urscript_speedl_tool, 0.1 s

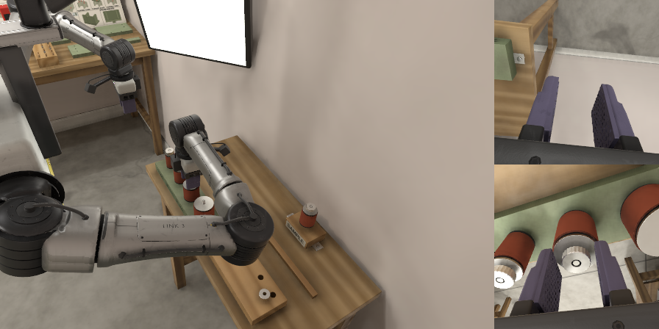R -122 732 728, 0 100 0, 43 0 -90, 35. L -346 654 972, 0 100 0, -46 0 89, 35. Base. Camera 842, 4 67 74, 100 -6 0

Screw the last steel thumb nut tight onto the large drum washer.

speedl(in_tool([0.010, 0.085, -0.183, 0.00, 0.00, -0.54]), a=5) # right
rq_move(159) # right
speedl(in_tool([0.000, 0.000, 0.000, 0.00, 0.00, 0.00]), a=5) # left
rq_move(159) # left
set_base([0.000, 0.000, 0.00])
